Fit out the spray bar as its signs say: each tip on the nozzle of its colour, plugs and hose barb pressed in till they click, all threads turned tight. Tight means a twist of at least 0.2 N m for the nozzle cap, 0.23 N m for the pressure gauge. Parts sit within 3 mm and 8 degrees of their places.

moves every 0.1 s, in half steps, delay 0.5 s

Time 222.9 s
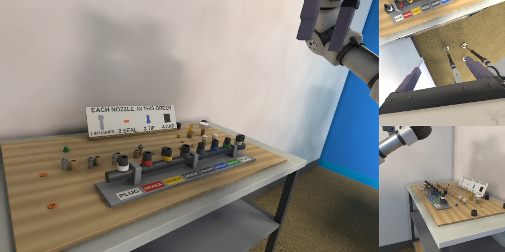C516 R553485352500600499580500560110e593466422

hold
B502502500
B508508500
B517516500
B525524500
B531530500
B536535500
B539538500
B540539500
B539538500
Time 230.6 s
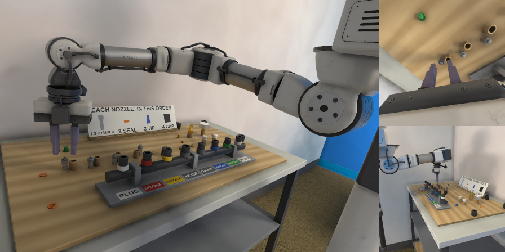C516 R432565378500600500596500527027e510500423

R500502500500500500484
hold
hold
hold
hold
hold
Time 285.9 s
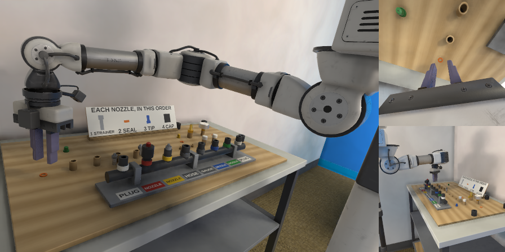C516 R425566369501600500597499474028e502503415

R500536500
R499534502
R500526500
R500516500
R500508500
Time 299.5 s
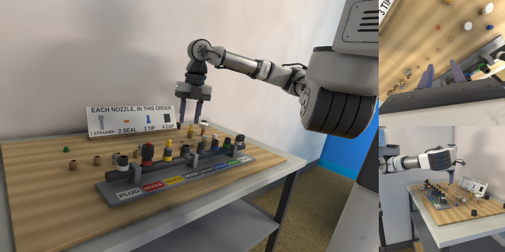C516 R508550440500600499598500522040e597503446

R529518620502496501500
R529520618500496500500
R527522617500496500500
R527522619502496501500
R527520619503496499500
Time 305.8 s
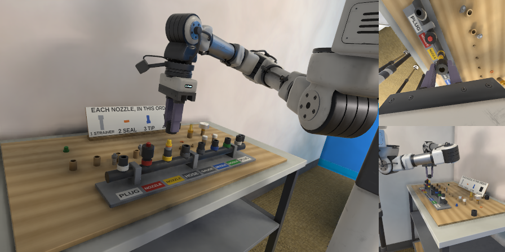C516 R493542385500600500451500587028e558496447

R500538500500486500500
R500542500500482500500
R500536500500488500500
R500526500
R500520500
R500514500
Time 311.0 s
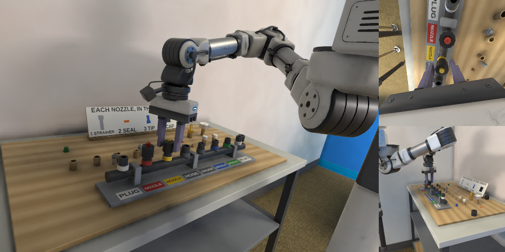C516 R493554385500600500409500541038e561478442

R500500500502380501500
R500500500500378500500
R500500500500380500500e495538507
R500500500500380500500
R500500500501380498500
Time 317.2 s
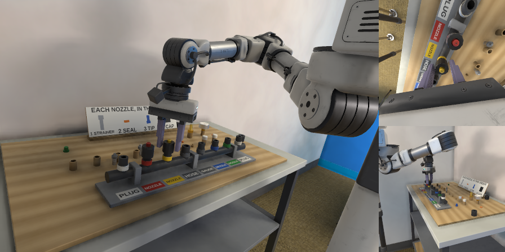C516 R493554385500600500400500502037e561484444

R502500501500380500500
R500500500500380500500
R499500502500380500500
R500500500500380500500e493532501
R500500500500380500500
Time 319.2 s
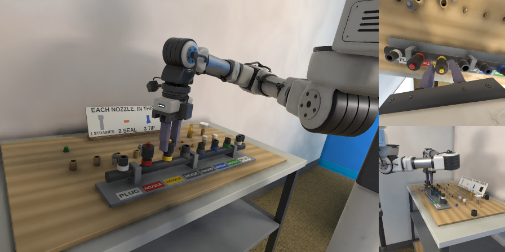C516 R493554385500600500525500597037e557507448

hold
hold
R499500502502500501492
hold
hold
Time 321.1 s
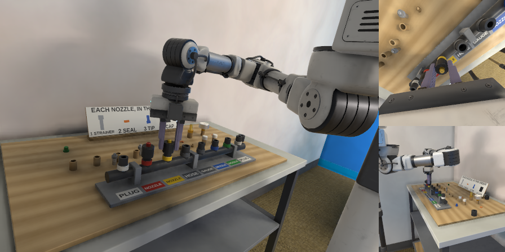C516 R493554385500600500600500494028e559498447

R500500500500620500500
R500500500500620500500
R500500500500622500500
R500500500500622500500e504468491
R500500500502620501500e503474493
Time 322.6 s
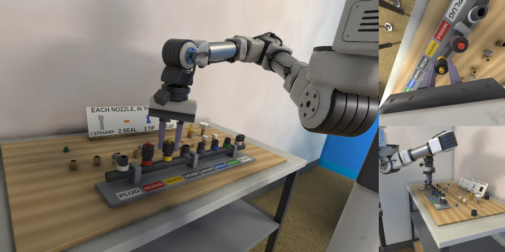C516 R493555385500600499401500517028e561482444

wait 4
R500500500500450500500
R500500500500400500500e497536512
R499500502500380500500
R500500500500380500500
R500500500500380500500
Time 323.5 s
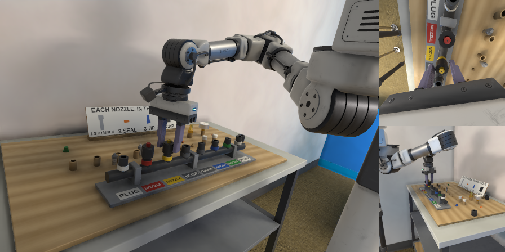C516 R493555385500600500412500547037e561480443

R500500500500380500500
R500500500500380500500e497536507
R500500500500380500500
R500500500500380500500
R499500502502380501500
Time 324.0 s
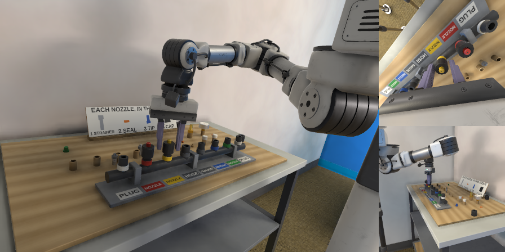C516 R493555385500600500409500458037e560489446

R500500500500380500500
R500500500500380500500
R500500500500380500500
R500500500500378500500e495532502
R500500500500380500500
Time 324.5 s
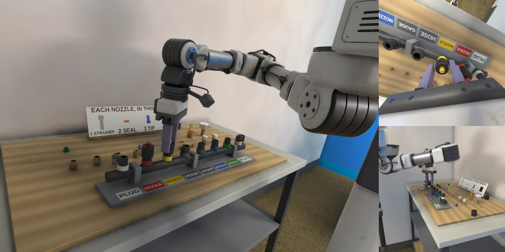C516 R493555385500600500498500400037e559497447

R500500500500380500500
R500500500500380500500
R500500500501380498500
R500502500502380501500
R500500500500378500500e502496501
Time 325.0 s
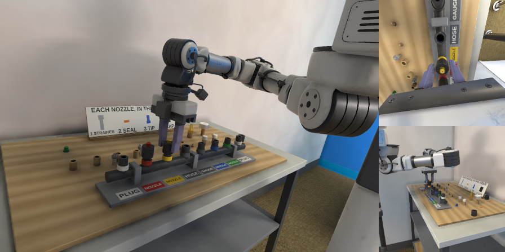C516 R493555385500600500589500455037e558504448

R500500500501380498500e502482501
R500500500501380498500
R500500500500380500500
R500500500500388500484
R500500500500428500500
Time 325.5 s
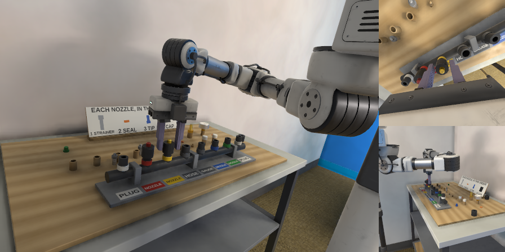C516 R493555385500600500580500560037e557507448

hold
hold
hold
hold
R499500502500500500493
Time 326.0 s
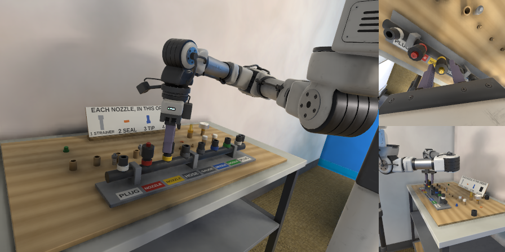C516 R493555385500600500487500599037e557509448

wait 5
R499500502500550500500
R499500502500598500500
R499500502500618500500
R500500500500620500500
R500500500500620500500e503480499
R500500500500620500500
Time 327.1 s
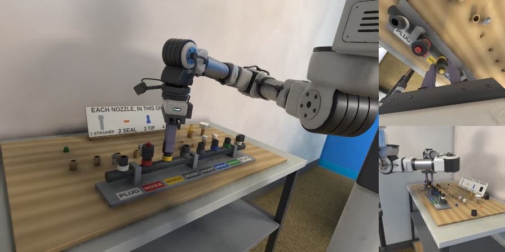C516 R493555385500600500486500599028e557508448

R500500500500620500500
R500502500500622500500
R499502502502624501500e504478500
R499500502500624500500
R500500500500622500500
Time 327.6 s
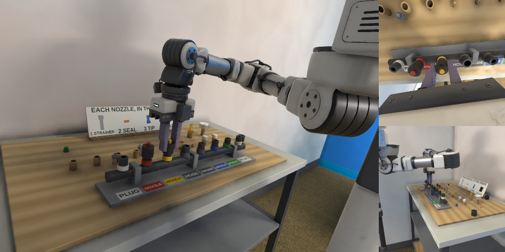C516 R493555385500600500581500559028e558502448

R498500499500624500500
R498500499500626500500
R499502502500624500500
R499502502500624500500e504474495
R502502501500624500500
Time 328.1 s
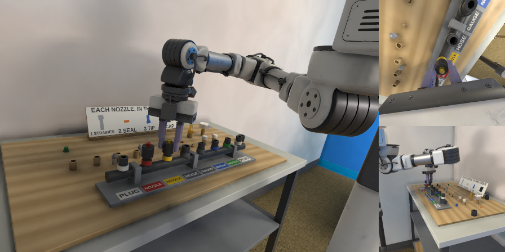C516 R493555385500600500590500456029e559496447

R500502500502626501500
R502500501500618500500
R500500500500576500500
R500500500
hold
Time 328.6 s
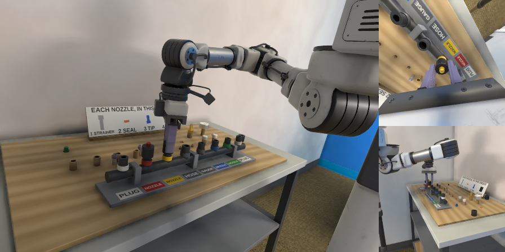C516 R493555385500600500501500400029e560488446

hold
R500500500500504500510
hold
hold
hold
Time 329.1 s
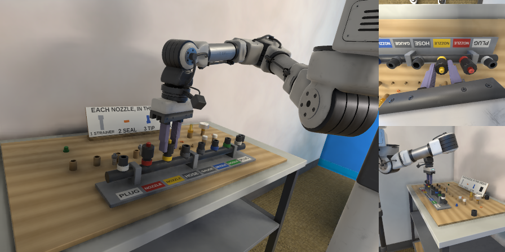C516 R493555385500600500440500420029e560483444

hold
hold
R500492500
R500476500
R493460501500488500500
R481448503500468500500e493496497
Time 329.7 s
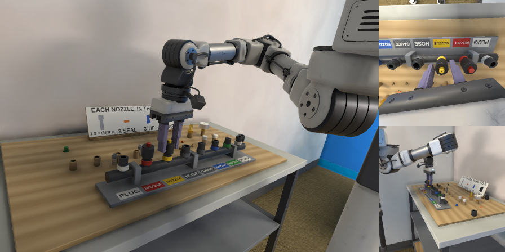C516 R493555385500600500439500421038e560483444

R463456506500444500500e474514500
R446482510500420500500e456530501
R436506513500408500489
R436518513500404500500
R441522512502402501500
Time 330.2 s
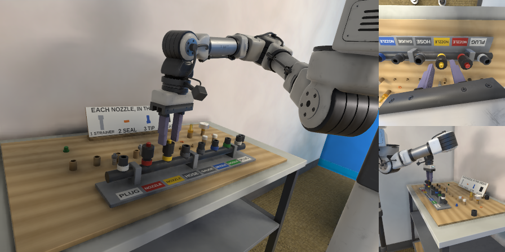C516 R492547386500600500447500415038e560481444

R445524512502402501500
R446530510500402500500
R448534511499404502500
R448538511499404502500
R451542510500404500500
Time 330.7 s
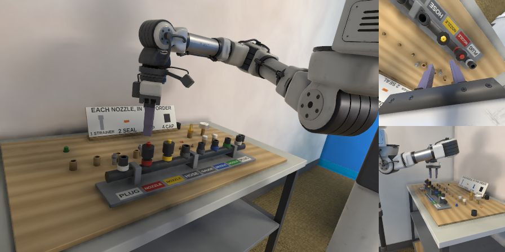C516 R476548389500600500527500404027e547491443

R458542509502418501500
R470534505501442503500
R482520501499466502500
hold
R499502502
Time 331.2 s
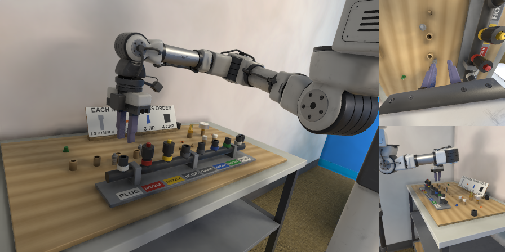C516 R462557391501600500592499461027e537500441

hold
hold
R500514500
R500528500
R500532500
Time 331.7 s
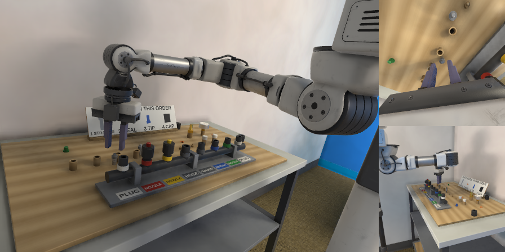C516 R458562392500600500599500489027e534504440

R500526500
R500514500
R501504498
hold
R500500500500500500484
hold
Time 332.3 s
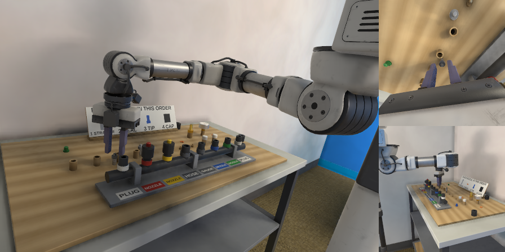C516 R458568392500600500599500489027e534507440

hold
hold
hold
hold
hold
hold
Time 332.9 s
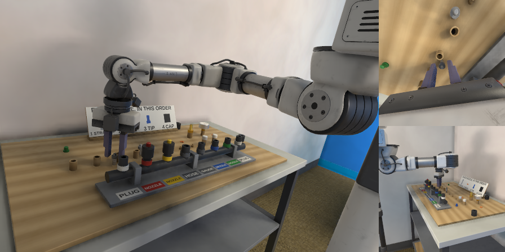C516 R458569392500600500599500489027e534507440

R500484500
R504462502
R516436504500498500500
R531418508500496500500
R557410519501494498500e553462518
R584416528501494498500
R605434534500496500500
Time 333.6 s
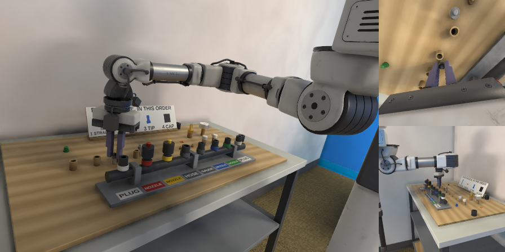C516 R458568392500600500599500489015e534506440

R617454537501494498500
R624472540499494497500
R626484541499494497500e641492508
R629496540499494497500e652484493
R627502539501494498500
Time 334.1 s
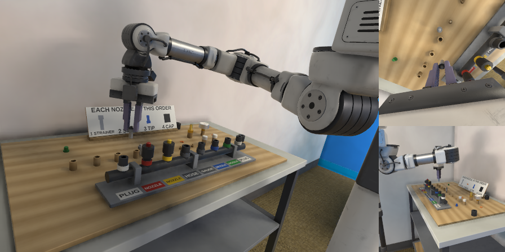C516 R472545397499600500600501493015e552495445

R622508539
R613512536499496497500e639518462
R584512526e608492458
R552510515e569490468
R525506508e535498484
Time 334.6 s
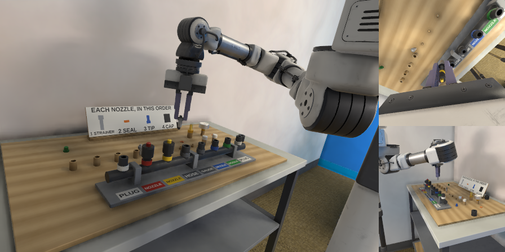C516 R506539408500600500600500499015e590494446

R507502503500498500500
hold
hold
R499516502
R499532502
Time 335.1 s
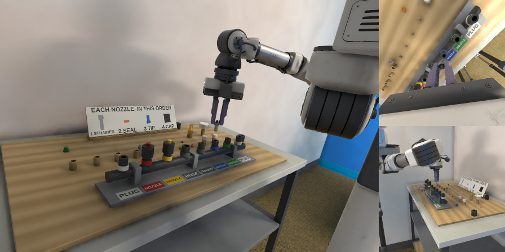C516 R528542415500600500600500501015e615495438

R497536501
R500532500
R500528500
R500526500
R500524500
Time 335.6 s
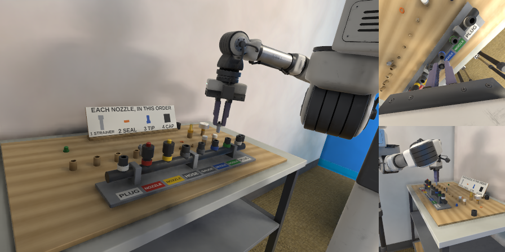C516 R528544415500600500600500502015e615497438

R500518500
R500510500
hold
hold
R500502500500500500510
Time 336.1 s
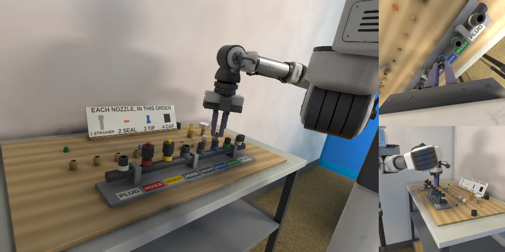C516 R528552415500600500600500502015e615501438

hold
hold
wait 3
R500492500
R500478500
R491472516
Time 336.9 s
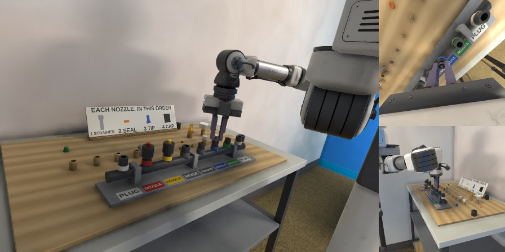C516 R528554415500600500600500502019e615501438

R475480540500496500500
R459500563500492500500
R447526582500490500500
R440544592500488500503
R439552596500486500500
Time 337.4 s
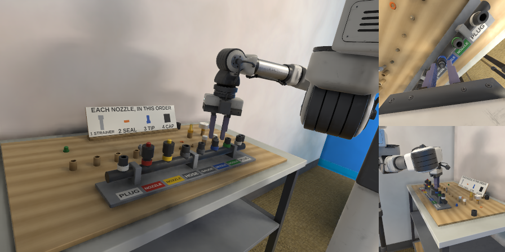C516 R528551415500600500600500502025e615499439

R442552593502488501500
R445548587502490501500
R453538572501492503500
R469524550501494503500
R483512530502496501500
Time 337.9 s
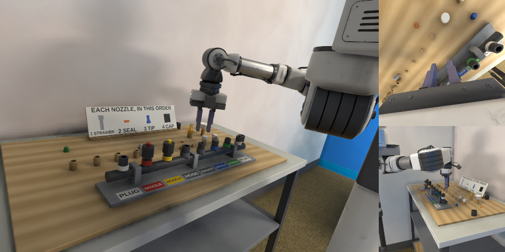C516 R515556435500600499599500510025e603504444

hold
hold
R500500500
hold
R500508500
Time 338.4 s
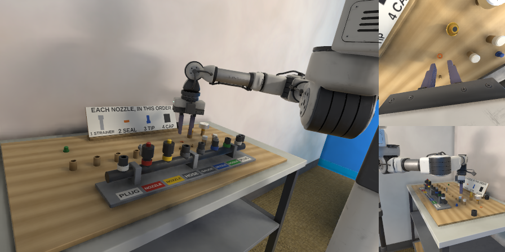C516 R504566454500600500598500518028e594508447

R500520500
R500530500
R500534500
R500532500
R498522499
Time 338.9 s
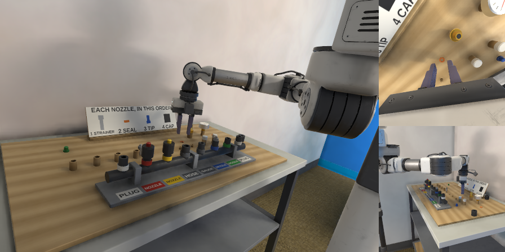C516 R503567454500600500598500519028e593508447

R500512500
R500504500
R500502500500500500483
hold
hold
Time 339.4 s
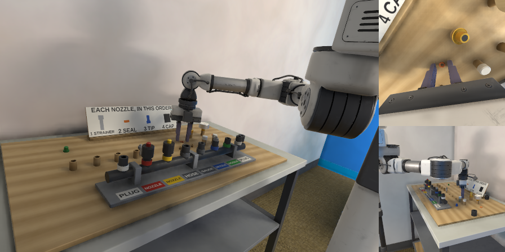C516 R503574454500600500598500519028e593512447

hold
hold
hold
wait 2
R501486498
R504468495
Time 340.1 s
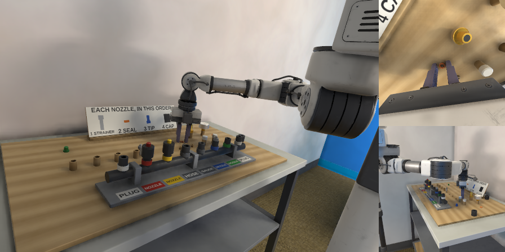C516 R503575454500600500598500519015e593512447

R516446476500496500500
R527432455500492500500
R542424435500490500500e538470487
R551424419498490499500
R559430410498488499500
R561436404499486497500
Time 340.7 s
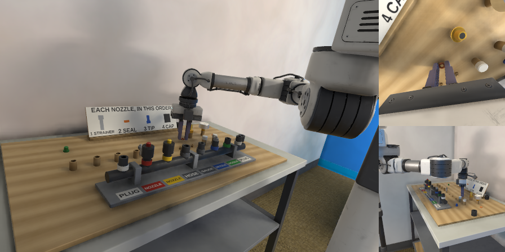C516 R505568452500600500598500520015e595509447

R561450404499488497500
R557466409498490499500
R543484431498492499500
R529498456
R514504477
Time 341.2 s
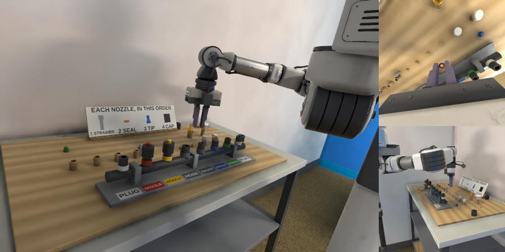C516 R518549431499600501595500530015e607500442

hold
hold
hold
R500516500
R500530500
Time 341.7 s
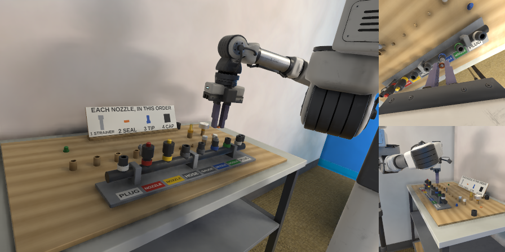C516 R528544415500600500594500535015e614498438

R500532500
R500526500
R500518500
R500514500
R500508500
hold
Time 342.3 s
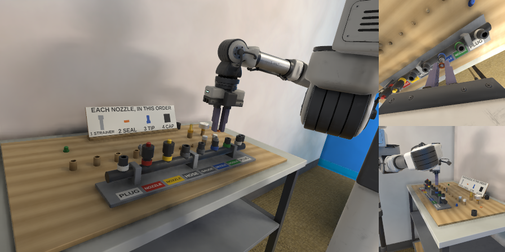C516 R528549415500600500594500535015e615500439

hold
R500500500500500500510
hold
hold
hold
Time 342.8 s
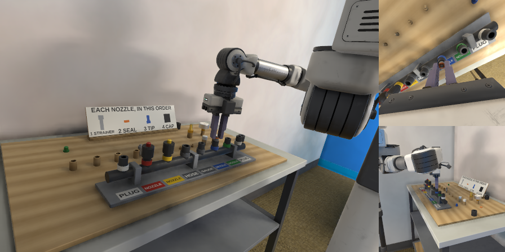C516 R528553415500600500594500535015e615502439

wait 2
R500494500
R500482500
R507476516500498500500
R517482542500496500500
R528500568500494500503
R535522588500490500500
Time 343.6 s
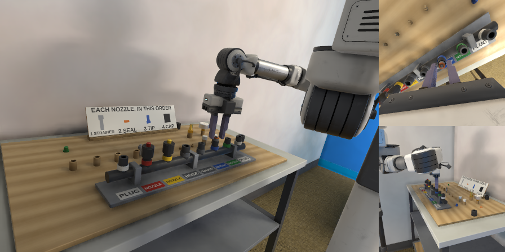C516 R528552415500600500594500535025e615502439

R538540596500488500500
R540550597500488500500
R538552591500490500500
R535552584503490499500
R528544568503492499500
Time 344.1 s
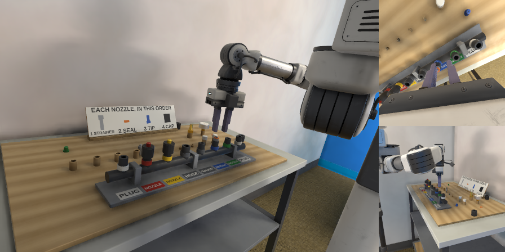C516 R533550426500600500592500539025e623504434

R519530544
R510516523
hold
hold
R500500500
